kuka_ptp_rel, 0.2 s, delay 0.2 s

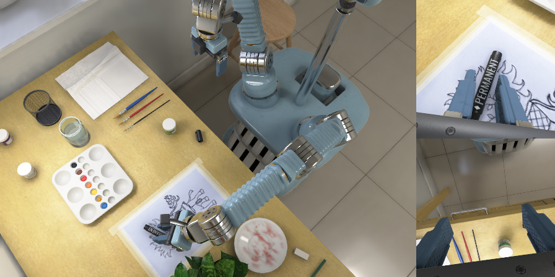R joints -29 0 6 76 -18 114 29, 339 -175 179, 0 0 -100, 0 100 0, 94. L joints -16 50 -20 37 25 64 115, 761 97 25, 50 -47 -73, -81 -54 -21, 29. Torso joints 223. Camera 765 296 1024, -27 -30 -91, -75 66 0

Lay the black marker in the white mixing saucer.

L: PTP_REL {A1 0.07, A2 -0.08, A3 0.08, A4 0.18, A5 0.08, A6 -0.01, A7 -0.11}
L: GRIP(10.0)
